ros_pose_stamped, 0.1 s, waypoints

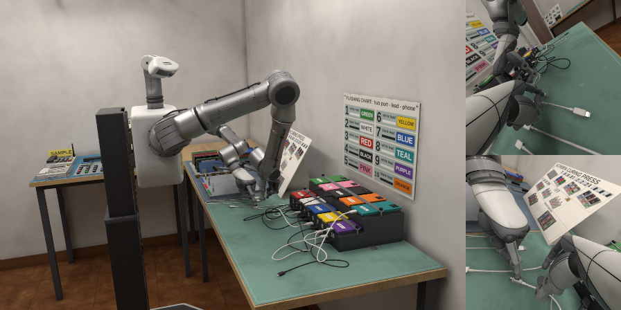R 474 -28 48, -11 9 -99, 75 66 -3, 6, tips 17 35 123, 18 67 124, 7 47 80, -11 43 71. L 412 61 15, 4 -8 -100, -49 86 -9, 0, tips 27 -86 102, 31 -120 131, 6 -43 70, -10 -41 63. Base. Camera -5 -1508 633, 22 95 -24, 97 -24 -5
right_pose: {position: {x: 0.4739, y: -0.0285, z: 0.0485}, orientation: {x: -0.414, y: -0.908, z: -0.016, w: 0.069}}
right_gripper: {position: 0.0064}
right_thumb: {thumb_x: 0.0170, thumb_y: 0.0347, thumb_z: 0.1226}
right_index: {index_x: 0.0181, index_y: 0.0674, index_z: 0.1239}
right_middle: {middle_x: 0.0072, middle_y: 0.0472, middle_z: 0.0800}
right_ring: {ring_x: -0.0108, ring_y: 0.0431, ring_z: 0.0713}
left_pose: {position: {x: 0.4123, y: 0.0611, z: 0.0147}, orientation: {x: -0.256, y: 0.966, z: -0.042, w: 0.009}}
left_gripper: {position: 0.0000}
left_thumb: {thumb_x: 0.0273, thumb_y: -0.0857, thumb_z: 0.1017}
left_index: {index_x: 0.0308, index_y: -0.1196, index_z: 0.1311}
left_middle: {middle_x: 0.0055, middle_y: -0.0435, middle_z: 0.0704}
left_ring: {ring_x: -0.0105, ring_y: -0.0409, ring_z: 0.0632}
base: {forward: 0.0000, left: 0.0000, turn_left: 0.000}

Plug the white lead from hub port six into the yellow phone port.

right_pose: {position: {x: 0.4742, y: -0.0282, z: 0.0483}, orientation: {x: -0.414, y: -0.908, z: -0.016, w: 0.069}}
right_gripper: {position: 0.0063}
right_thumb: {thumb_x: 0.0167, thumb_y: 0.0339, thumb_z: 0.1228}
right_index: {index_x: 0.0179, index_y: 0.0670, index_z: 0.1239}
right_middle: {middle_x: 0.0071, middle_y: 0.0476, middle_z: 0.0794}
right_ring: {ring_x: -0.0108, ring_y: 0.0431, ring_z: 0.0714}
left_pose: {position: {x: 0.4122, y: 0.0610, z: 0.0133}, orientation: {x: -0.259, y: 0.965, z: -0.039, w: 0.010}}
left_thumb: {thumb_x: 0.0274, thumb_y: -0.0850, thumb_z: 0.1035}
left_index: {index_x: 0.0314, index_y: -0.1187, index_z: 0.1317}
left_middle: {middle_x: 0.0063, middle_y: -0.0433, middle_z: 0.0690}
left_ring: {ring_x: -0.0105, ring_y: -0.0409, ring_z: 0.0631}
base: {forward: -0.0001, left: -0.0001, turn_left: 0.000}
